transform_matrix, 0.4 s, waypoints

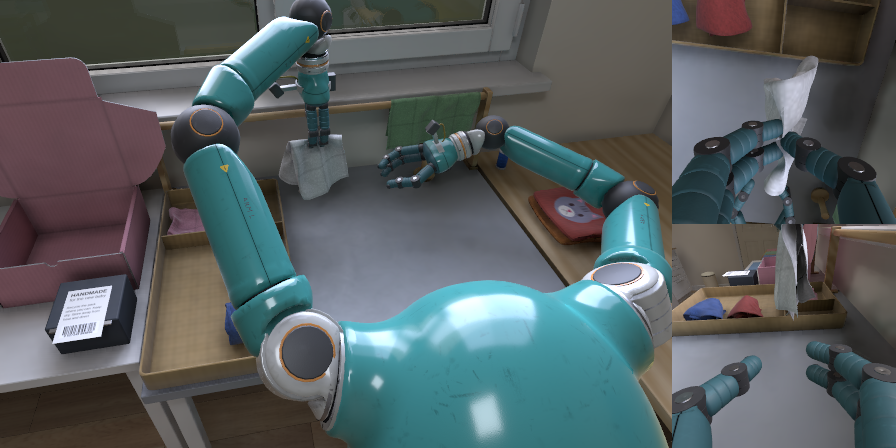R 567 -27 140, 1 94 -35, 100 -1 0, 39, tips 0 -29 146, 12 28 147, -12 27 147. L 586 131 238, 0 0 -100, 100 5 0, 0, tips 0 6 143, 12 -7 145, -12 -7 146. Base. Camera -226 253 721, 74 -15 -65, -20 -98 0
right matrix: 0.002 1.000 0.010 0.567 0.345 -0.010 0.939 -0.027 0.939 0.001 -0.345 0.140; gripper: 0.039; thumb: 0.000 -0.029 0.146; index: 0.012 0.028 0.147; middle: -0.012 0.027 0.147
left matrix: -0.051 0.999 0.002 0.586 0.999 0.051 -0.003 0.131 -0.004 0.002 -1.000 0.238; gripper: 0.000; thumb: 0.000 0.006 0.143; index: 0.012 -0.007 0.145; middle: -0.012 -0.007 0.146
base: 0.000 0.000 0.000

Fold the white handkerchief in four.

right matrix: 0.001 1.000 0.009 0.566 0.325 -0.009 0.946 -0.027 0.946 0.002 -0.325 0.140; middle: -0.012 0.028 0.147
left matrix: -0.001 1.000 0.001 0.585 1.000 0.001 -0.002 0.130 -0.002 0.001 -1.000 0.241; thumb: 0.000 -0.002 0.140; index: 0.012 0.000 0.142; middle: -0.012 0.001 0.143
